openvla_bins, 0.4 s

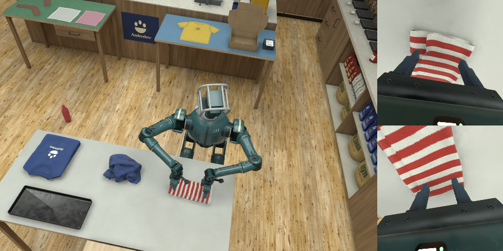R -85 411 1991, -5 66 75, -38 68 -63, 50. L 120 444 1981, -6 66 75, -21 72 -66, 86. Base. Camera 2618, 7 -66 -75

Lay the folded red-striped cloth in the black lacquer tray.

127 129 127 111 151 142 122 129 130 126 112 153 142 193 128 128 128
